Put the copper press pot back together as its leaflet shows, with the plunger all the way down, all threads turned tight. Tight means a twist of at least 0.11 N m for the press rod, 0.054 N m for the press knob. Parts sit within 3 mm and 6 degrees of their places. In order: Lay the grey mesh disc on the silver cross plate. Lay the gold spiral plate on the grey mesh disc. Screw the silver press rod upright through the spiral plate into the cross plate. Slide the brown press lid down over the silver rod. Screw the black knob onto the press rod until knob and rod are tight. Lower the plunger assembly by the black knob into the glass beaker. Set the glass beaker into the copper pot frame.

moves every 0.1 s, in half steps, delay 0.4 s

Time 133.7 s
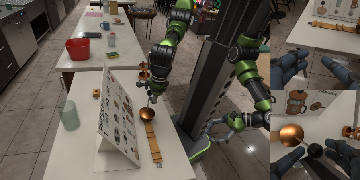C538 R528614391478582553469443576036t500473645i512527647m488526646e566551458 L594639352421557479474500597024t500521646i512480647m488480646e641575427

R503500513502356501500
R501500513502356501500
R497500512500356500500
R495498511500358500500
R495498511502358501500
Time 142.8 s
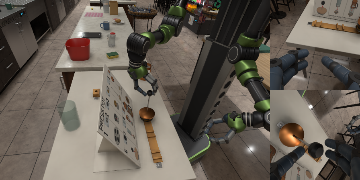C538 R526614393555582482577442474037t500472646i512526647m488526646e558558472 L594639352421557479474500597024t500521646i512480647m488480646e641575427

R502498499499420502500t500505500i500495500
Rt500505500i500495500m500495500
Rt500505500i500495500m500495500
Rt500505500i500495500m500496500
R501500504498500499500t500505500i500495500m500495500
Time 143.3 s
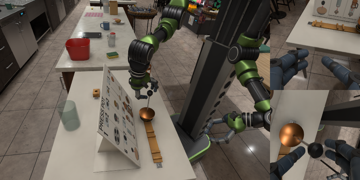C538 R526614392544582537563442552034t500474646i512525647m488525646e554544456 L594639352421557479474500597024t500521646i512480647m488480646e641575427

Rt500501500i500495500m500501500
Rt500503499i500497499m500498499
Rt500509497i500493498m500493498
R501498502t500514494i500490496m500489496
R501498502t500511496i500492497m500491498
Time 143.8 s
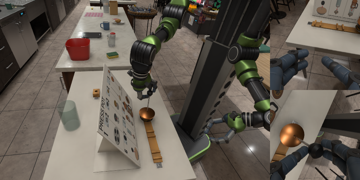C538 R526614392540582541558443558023t500480646i512519647m488520647e554543455 L594639352421557479474500597024t500521646i512480647m488480646e641575427

R501502502i500491497
R501506504500506500500
R500506506500540500500t500510496m500490497
R499506512500580500500t500512496i500490497m500489497
R498506514500616500500t500513495i500489496m500487496
R498506516500634500500t500514495i500488496
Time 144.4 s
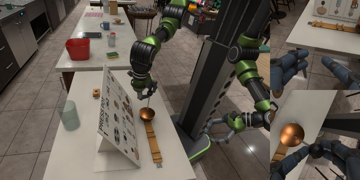C538 R526614392540582541558443558020t500482645i512518647m488520647e554543455 L594639352421557479474500597024t500521646i512480647m488480646e641575427

R500506516500642500500t500513495
R503506518500644500500m500486496
R508506517502644501500
R508506515502646499500
R509506511502646499500
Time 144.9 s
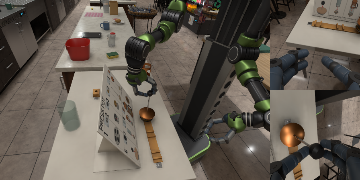C538 R526615392557582504582443506019t500483645i512518647m488520647e554550463 L594639352421557479474500597024t500521646i512480647m488480646e641575427

R512506510501644498500
R512506508501644498500
R513506506501644498500
R512506503502646499500
R510506501502646499500
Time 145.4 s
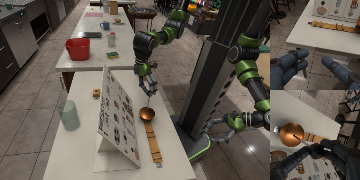C538 R527615393528582450541442429019t500483644i512518647m488520647e564564480 L594639352421557479474500597024t500521646i512480647m488480646e641575427

R511506499501644498500
R509506496501644498500
R508506494501644498500
R506506493501646498500
R504506493501646498500
